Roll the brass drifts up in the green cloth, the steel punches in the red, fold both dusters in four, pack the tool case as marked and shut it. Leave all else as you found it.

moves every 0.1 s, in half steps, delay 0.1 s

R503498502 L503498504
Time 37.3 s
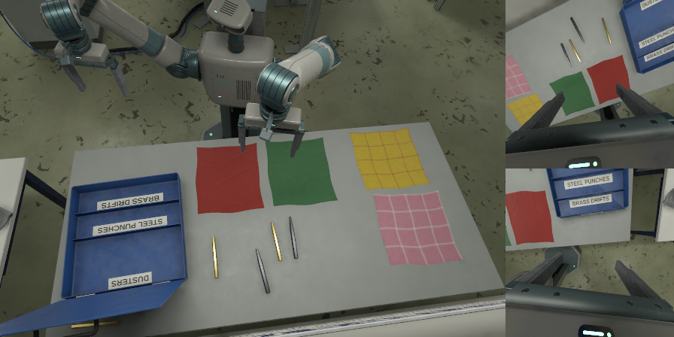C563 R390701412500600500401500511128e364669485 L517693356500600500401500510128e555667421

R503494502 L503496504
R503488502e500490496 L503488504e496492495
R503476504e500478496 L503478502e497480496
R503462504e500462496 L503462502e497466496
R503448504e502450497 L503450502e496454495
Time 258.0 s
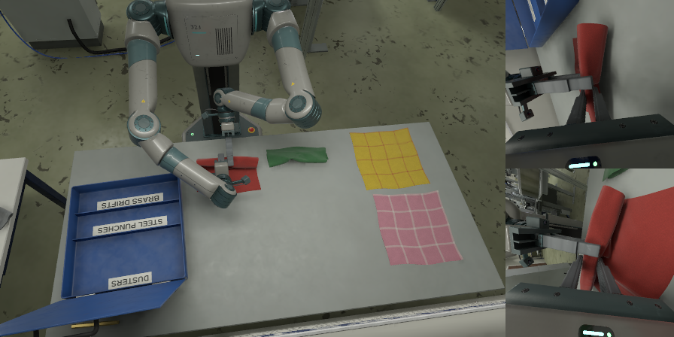C563 R478785398490558581508582443034e419719391 L488785393509567426493574566016e548706405

hold
R498498503500500500504
R498498503
R498498503500500500503
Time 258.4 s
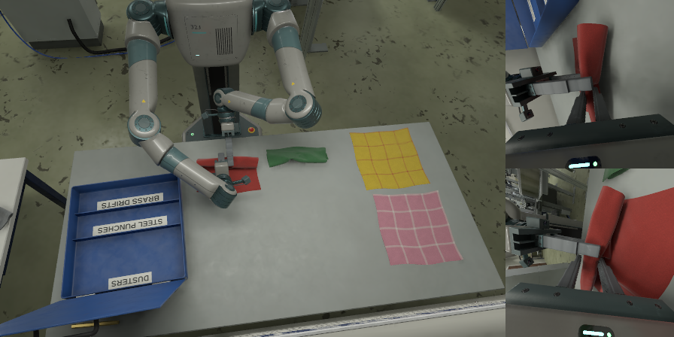C563 R478785398490558581508582443042e419719391 L488785393509567426493574567016e548706405

hold
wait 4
R499492493
R498484483497502501494 L498496503502498501500
R497474469
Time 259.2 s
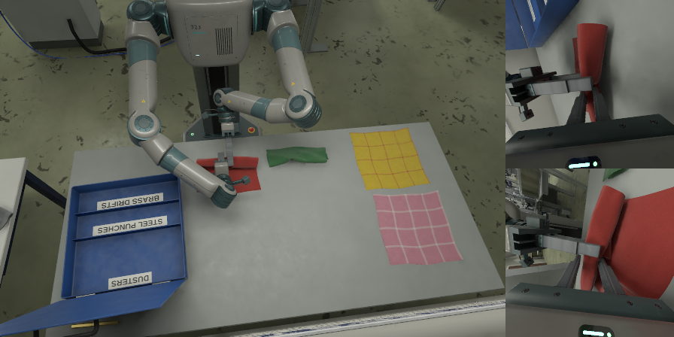C563 R478784398490558581508582443045e419719391 L488785393509567426493574567016e548706405

R496466459495502502494 L498496503503498502500
R486462455488500500500 L498496503505500503500
R474462456482500499503e484452491 L500496504510500503500
R456466464471500498500 L500496504514500503500
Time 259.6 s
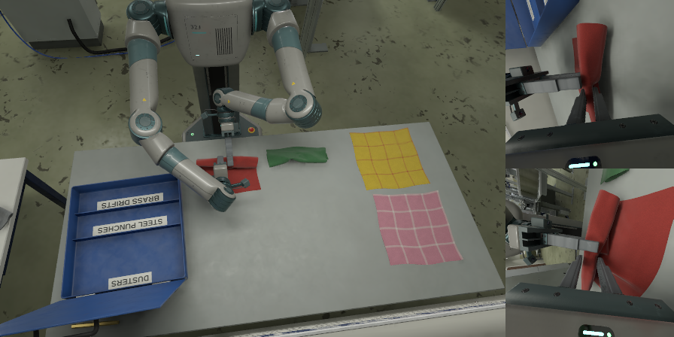C563 R477780391491560579507580440037e420715391 L488785393509569428491573568016e550705405

R438470472462500495503 L499498506517500503500
R426474481456500493500 L497498505519500504500
R421474486453500494500 L497498505521500503500
R429478492453500494500e378430505 L497496505523500504500e533470507
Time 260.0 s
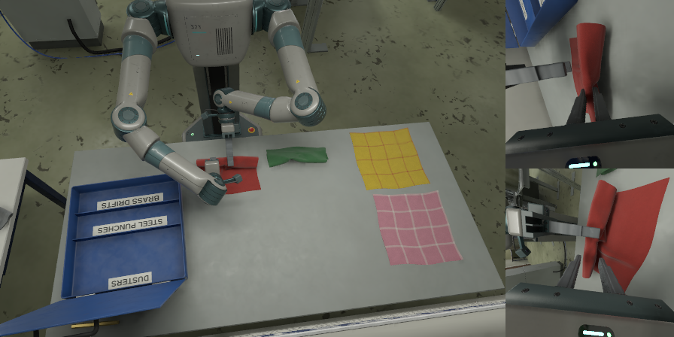C563 R468776387492575566508567426043e402704389 L488786393508575434490566574016e553702406

R440482496455500495503e393434511 L499498506528500504500e521476507
R461488501457500494500e414442514 L501500507534500505500
R476494502460500494500 L501502507540500506500
R489496503462500495500 L501502507543500508500e549466516
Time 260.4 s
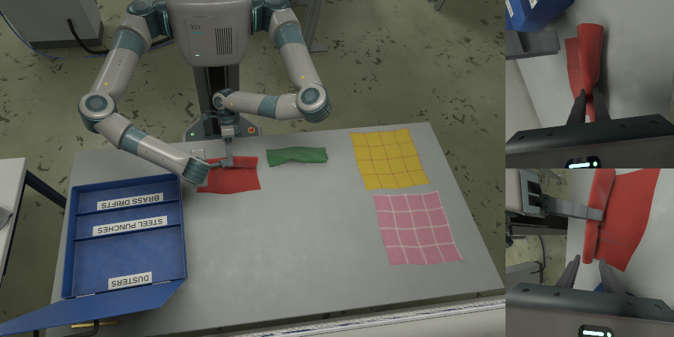C563 R459773386494588546510547412046e387694391 L487786394507584447490554584016e559698407

R494498503463500496500 L500502509546500507500
R496498503463500496500 L500498509546500507500
R498500503463500496503 L499498511546500507500
R498500503463500496500 L497496510548500508500
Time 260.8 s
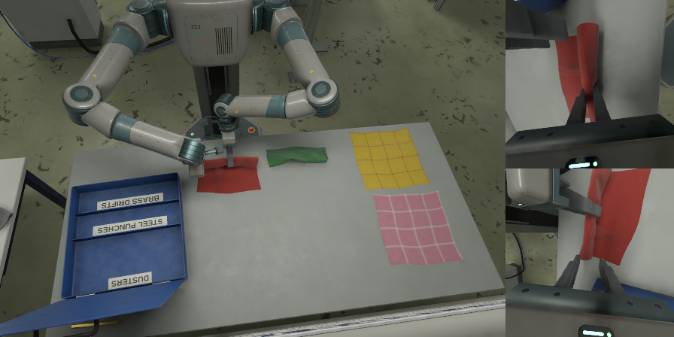C563 R458774386496596528511528405047e381688393 L488787395505595469488531594016e564694409

R500498504463498496500 L497496510548500508500
R502498505464498494500 L497496510548500508500
R501498507464500494503 L499496511546500507500
R500496504462500495500 L498496508545500509500
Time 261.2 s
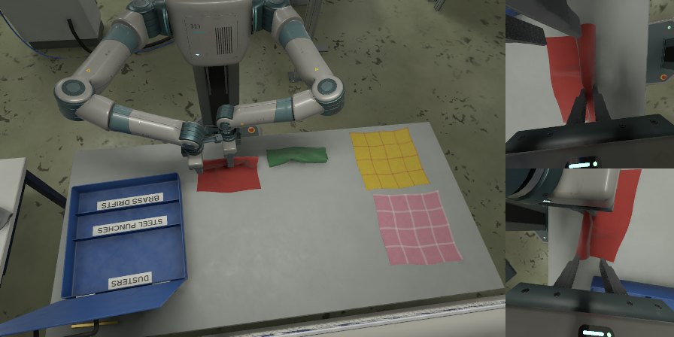C563 R458774386498600509512509401052e378684394 L487787396501600494487506599016e567694410

R499496506462500495500 L498494508546500507500
R502496505463500496500 L498494508548500508500
R502498505463500496500 L499492511548500508500
R504498505463500496500 L499492511548500508500
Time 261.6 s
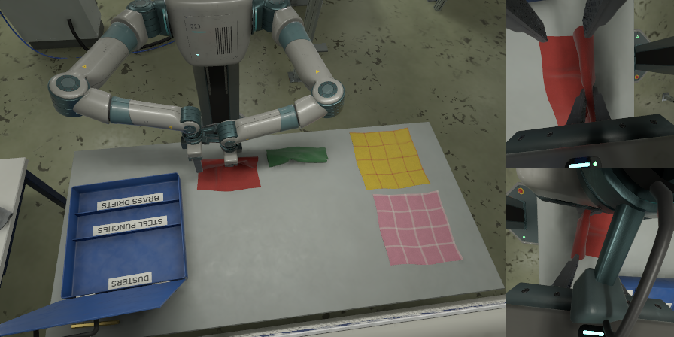C563 R458774387501599489512489401052e376682395 L487787397498598519488481597016e566699410

R504496505463500496503 L499490511546500507500
R505496507462500495500 L500490509547500506500
R509496512462500495500 L497490510546500507500
R525502525459500495500 L498490508546502507500e456544489
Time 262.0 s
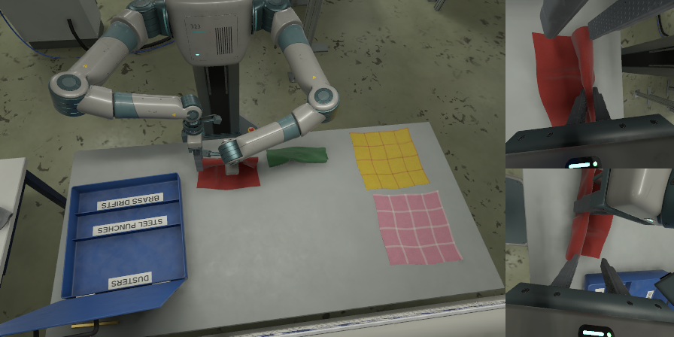C563 R459773387503595470511470405055e378682394 L487786398494590543489457589016e562706409

R544508536456498496503 L498492508543500508500e456544489
R560512545455498495500 L499490506542500507500e450546488
R568512550453498494500 L501492507542500507500e447546489
R572512552453500494500 L501492507542500507500
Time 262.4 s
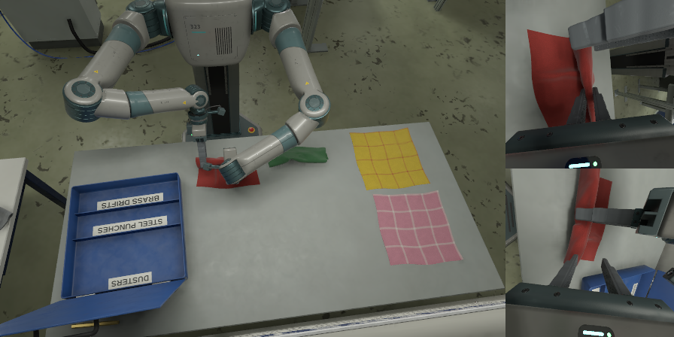C563 R464775391505586449511449415058e394688390 L487785398491577563490436577016e556712407

R570512551454500493500e674568492 L501492507540500506500
R562510544460500494500 L499492506534500505500
R548506536467500493500 L499492506526500503500
R532502525 L499494506517502503500
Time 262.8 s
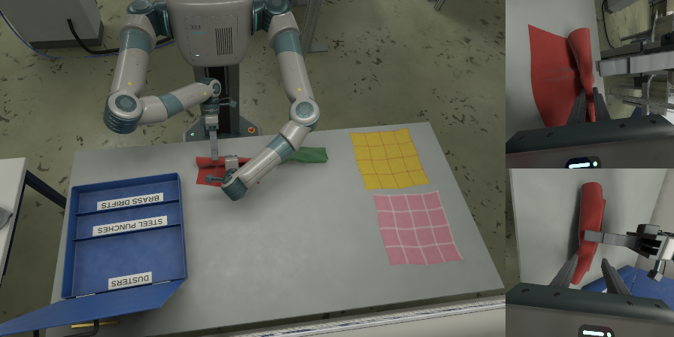C563 R475777398508572431509430429058e418697389 L487785399489562578493422562016e549718407

hold
R505498507496500500500 L498496503
hold
hold
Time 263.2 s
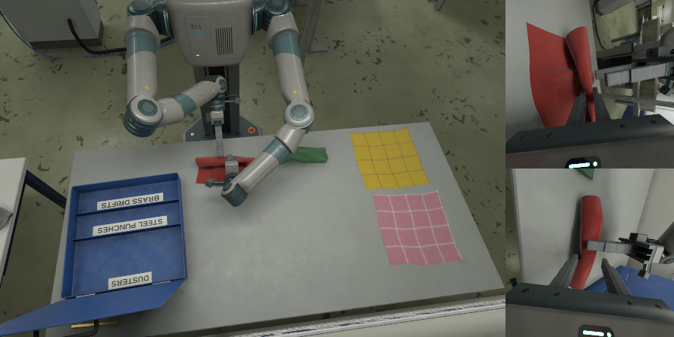C563 R478777400508567426508426434058e423700390 L487784399490558581494418558016e547720407

hold
R500508496
R502518488500498500500
R504528477
R503532470
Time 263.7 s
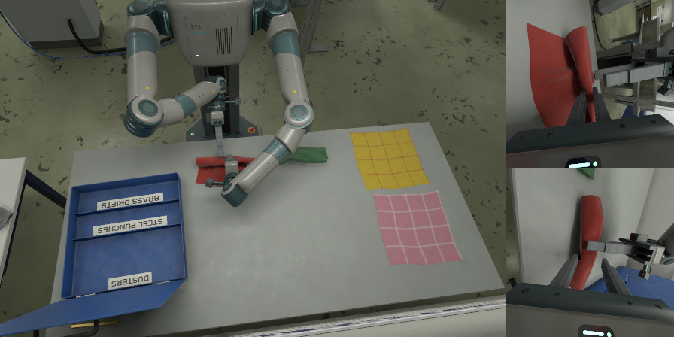C563 R478779399509567426508426434058e423701390 L487784399490558581494419558016e547720407

R502532467
R503528470500500500494
R502522476
R502516480500500500484
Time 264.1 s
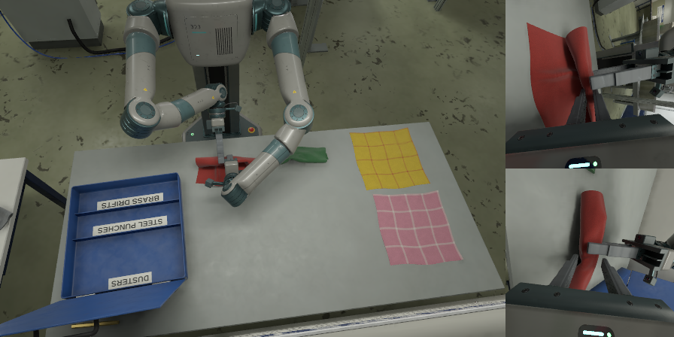C563 R478784394509567426509426434052e420702389 L487785399490558581494419558016e547720407

R502508488
R501502494
hold
hold
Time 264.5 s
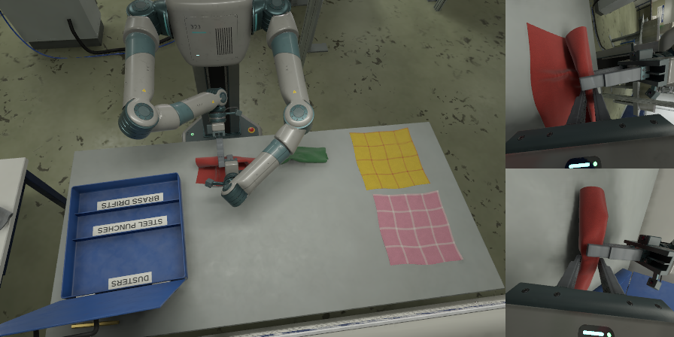C563 R479785392509567426508426434042e419703389 L487784399490558581494419558016e547720407

R500498500500500500490
hold
hold
R499496502500500500490
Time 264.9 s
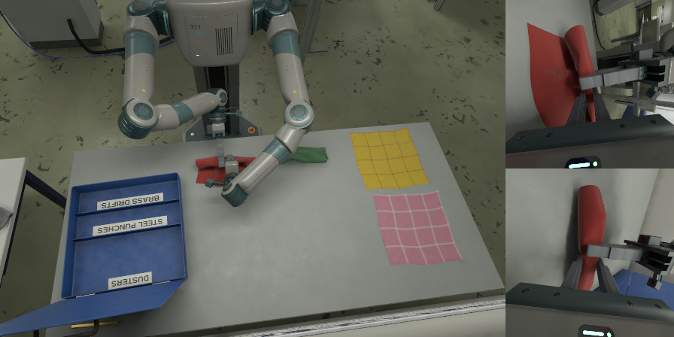C563 R479785392509567426508426433033e419703389 L487784399489558581494419558016e547720407

R499496502500500500490
R499498502500500500490 L498496503500500500500
hold
R499498502500500500490
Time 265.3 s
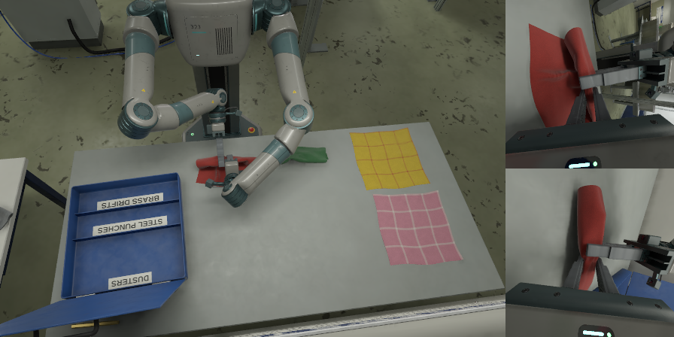C563 R479785392509567426508426434030e419703389 L487784399489557581493418557017e547720407

hold
hold
L501498503
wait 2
L501498503498500499510
hold
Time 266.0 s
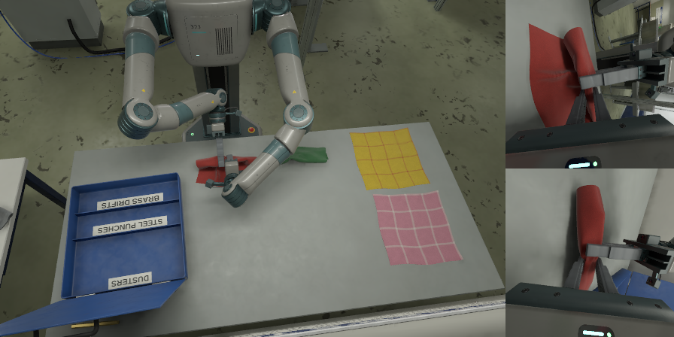C563 R479785392509567426508425434028e419703389 L487784399489557581494418557017e547720407

R501498503500500500490
R502498501500500500490 L498496503500500500494
R502498501500500500490
R502498501500500500491
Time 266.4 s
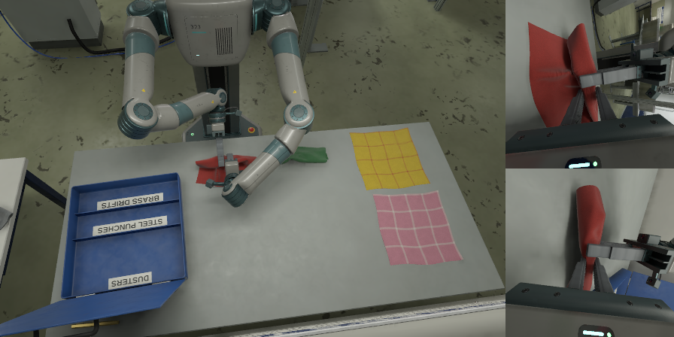C563 R479785392509567426508425434018e419703389 L487785399489558581493418557028e547720407

R502498501500500500491 L498496503500502500508
R502498501501500498491
L498498503499502502510
hold
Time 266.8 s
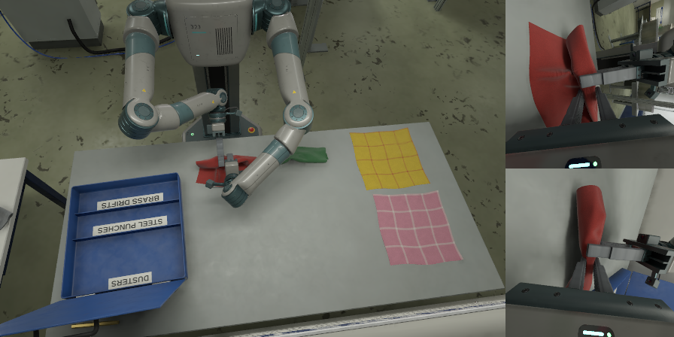C563 R479785392509567426508425434016e419703389 L487784399490557581493418557038e547720407

R499498502500500500492 L499498502499500502494
R499498502500500500492
R498498503500500500492
hold
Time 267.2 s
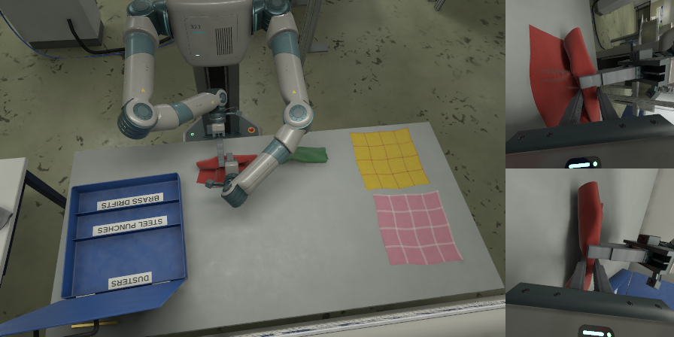C563 R479785391509567426508426433016e418703389 L487784399489557581494418557034e547720407

hold
R501498503
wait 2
L500498504500500500508
hold
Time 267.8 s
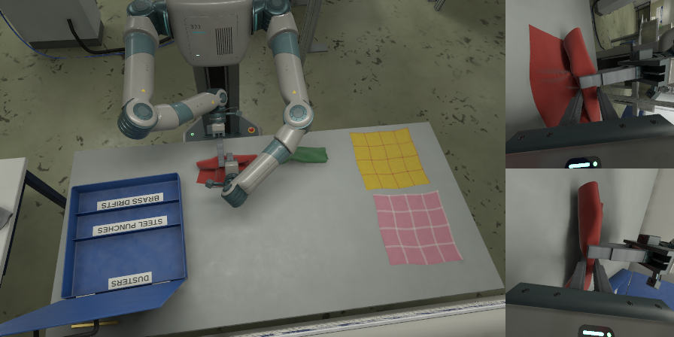C563 R479785392509567426508426433016e418703389 L487784399489557581494418557042e547720407

R499496502
hold
L501496498498500499500
L504488489
R500496504502500501500 L508480477497500498500
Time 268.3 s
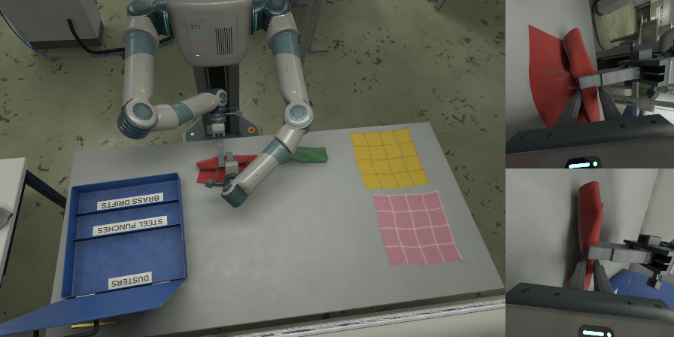C563 R479785391509567426508426433016e418703389 L487784399489558581493418557042e547720407

R500496504504500500500 L512470466497500498500
R500498504506498501500 L520464461492500498500
R500498504509498500500 L529462461486502497500
R500498504511500501500e481480496 L544464470477502496500e540446502
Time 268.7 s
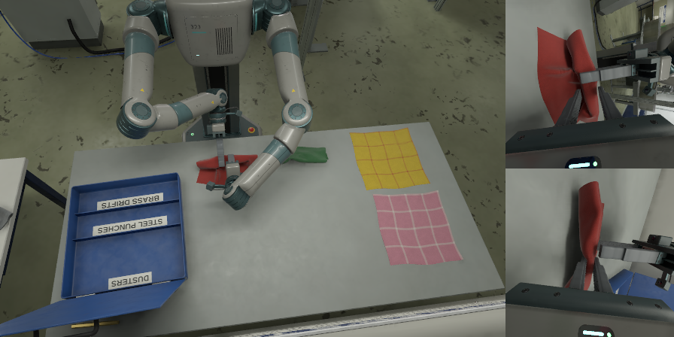C563 R479785392509569429509428431016e417702389 L489780393490560579492420560042e546716406

R500498504515500502500 L560468483466502495500
R500498504518500501500 L574472495457500494503
R500498504520500502500 L580474504453500494500
R500498504522500501500 L576476508453500494500
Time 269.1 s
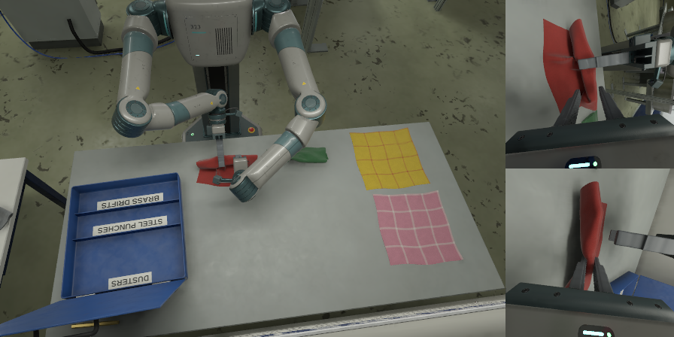C563 R479786392508575435510434425016e414699389 L499776391493575566491434574045e560706408

R499498506524500502500 L565480511453500494500e607438539
R499500506530500503500e470488500 L546486512457500494500e587444537
R498502508537500504500e456474501 L529492509459500495500
R499502506543500506500e453470501 L515494506461500496503
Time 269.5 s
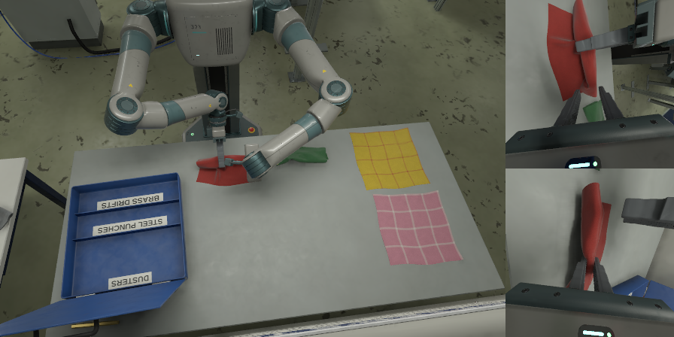C563 R479786393506584447511446416016e409696389 L508773392495589546489453588045e576697414

R498500508545500505500 L507498504462500495500
R500500509548500504500 L503498504463500496504
R500498509548500504500 L501498503463500496500
R500498509548500504500 L500498504463500496505
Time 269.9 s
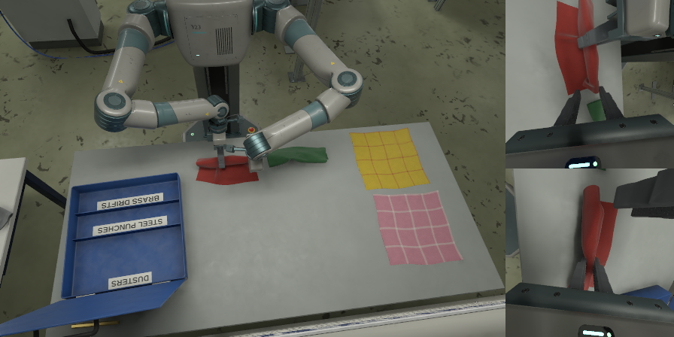C563 R479787393503595469512469406016e402692389 L509773392497596528488472595045e582692418

R500496509548500504500 L500498504463500496500
R499496511548500504500 L500498504463500496500
R499496511547502506500 L499498506463500496500
R500496509547502506500 L497498505463500496500
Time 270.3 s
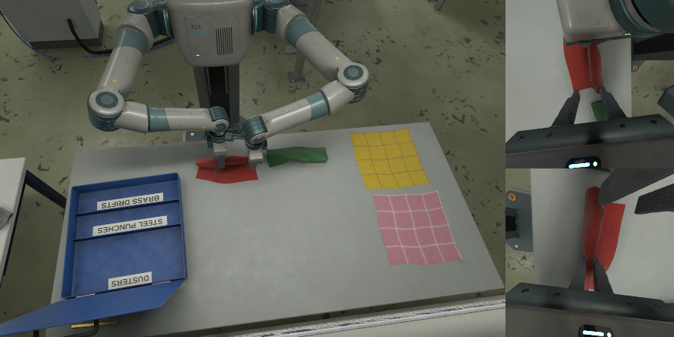C563 R478788394500600494513495401016e399693389 L509774392500600509488491599050e585689420

R501494510547500506500e505526498 L497498505463500496500
R500494509548500504500e505532498 L497498505463500496503
R499492511548500504500e514534499 L497498505463502496500
R499492511548500504500 L495496504462502495500
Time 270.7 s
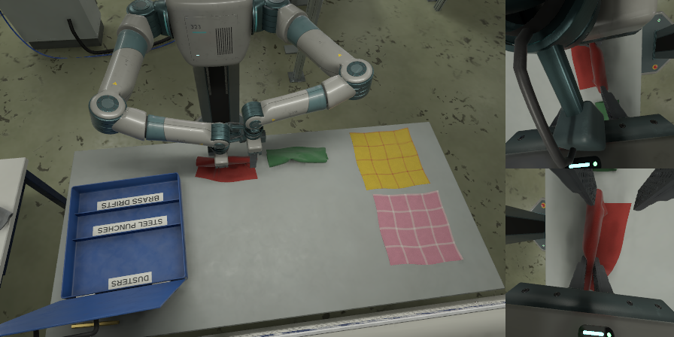C563 R478787395497598520512520403016e399697389 L509774393502599489488511599053e587686422

R499490511547500506500 L495496504462500495500
R498490508545500505500 L494496503462500495500
R500490509545500505500 L492496507463500496500
R500490509545500505500 L478498511461500496504e472510480
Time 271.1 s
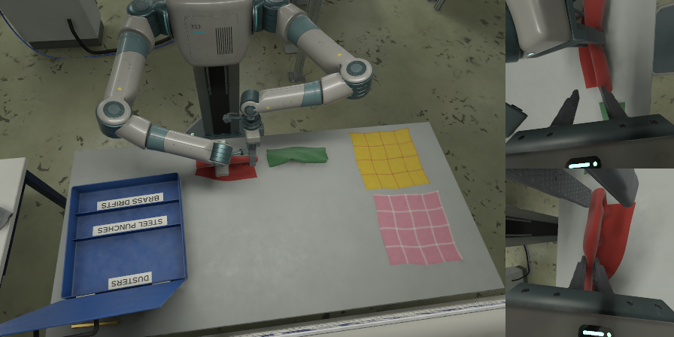C563 R478786397494590543511544411016e403703389 L509773393505595470489531595053e586686421

R500490509545500505500 L459504520457500494500
R498490508544500504500 L439510528455502495500
R498492508544500504500 L425512531453502494500
R496492507541500505500 L418514532453500494500
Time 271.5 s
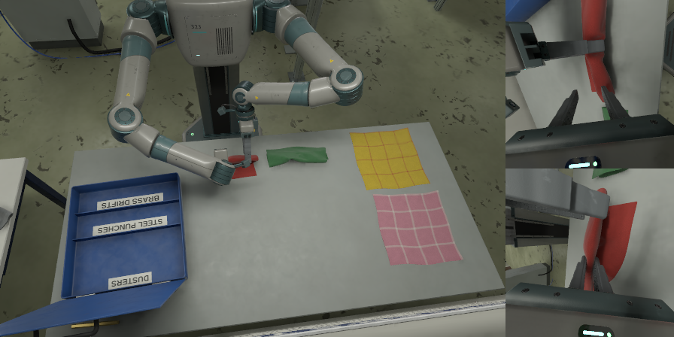C563 R478786397492577563510564424016e409711390 L502775396507586449490551585057e575691414

R499492506541500505500e561548509 L416512531453500494500
R499492506537500504500e561540509 L422510530456500496503e340564445
R500492504530500503500 L435506526463500497500e355536460
R500492504521500503500 L454504520473500499500e386512475
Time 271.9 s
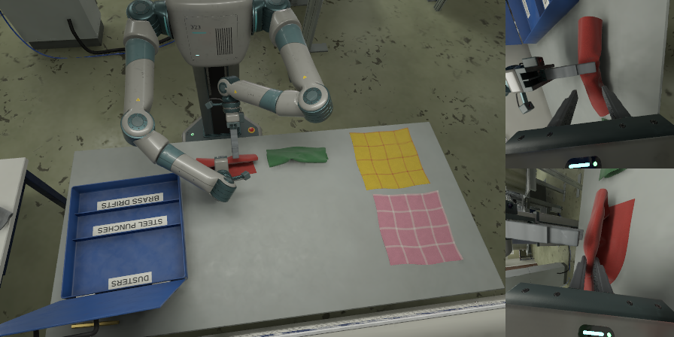C563 R478785398490562578508578438016e417718391 L490777400509572431492570571060e551701405

hold
R500494504506500501500 L489500508
R500496504
hold
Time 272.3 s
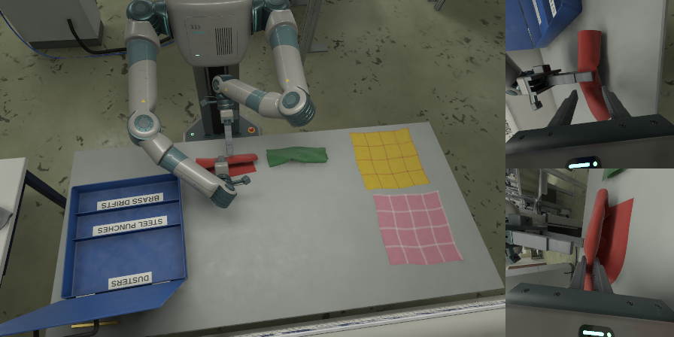C563 R478784398490558581507582443016e419719391 L487777402509567426492575566060e542701404

hold
hold
L498498503
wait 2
L501508494
L502518485
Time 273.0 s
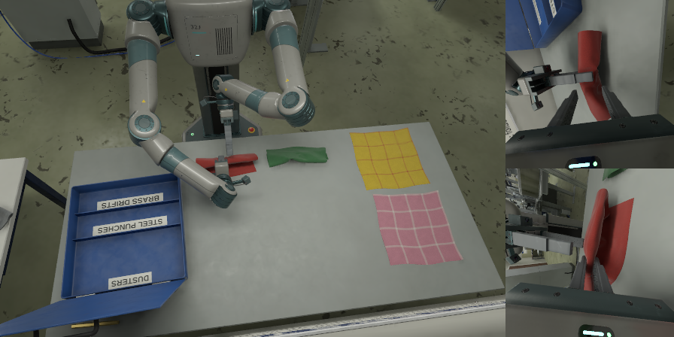C563 R478785398490558581507582443016e419719391 L487777402509567426492574566060e542701404

L503526474
L503530470
L504530468
L503528470500502500492
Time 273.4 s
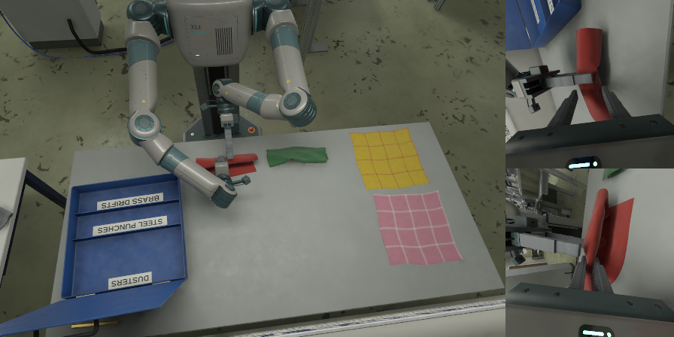C563 R478785398490558581507582443016e419719391 L487781398509567426492574566060e544703404

L503522474
L502516480500502500487
L502508488
L501502494
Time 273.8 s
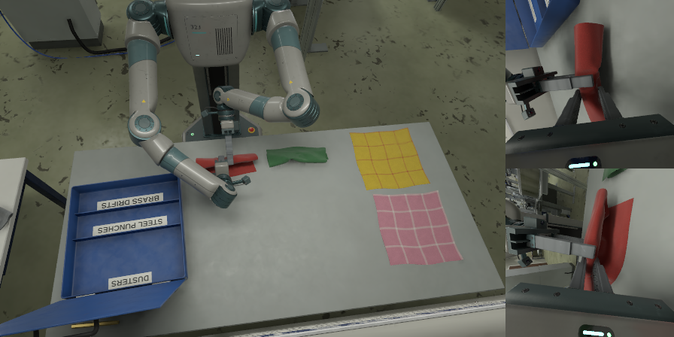C563 R478785398490558581507582443016e419719391 L488785393509567426492574566042e547703404

hold
hold
hold
L499498502500498500490
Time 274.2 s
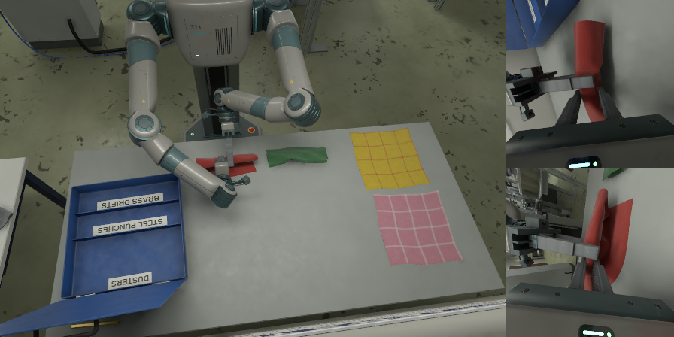C563 R478785398490558581507582443016e419719391 L488785393509567426493574567042e547703405

hold
L500496500
hold
L499496502500500500490
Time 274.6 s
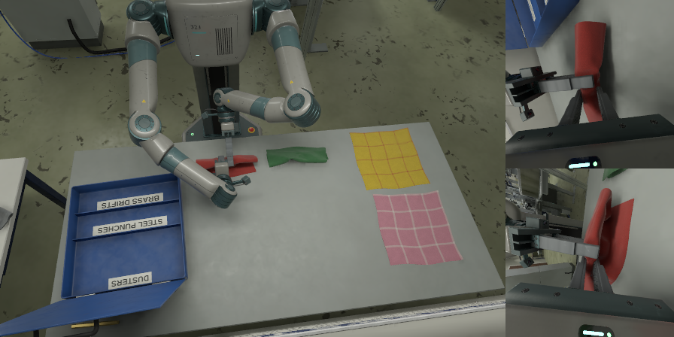C563 R478784398490557581507582443016e419719391 L488785393509567426492574567034e547703404

L499496502500500500490
L499496502500500500490
L499498502500500500490
L499498502500500500490
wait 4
R500500504500500500510
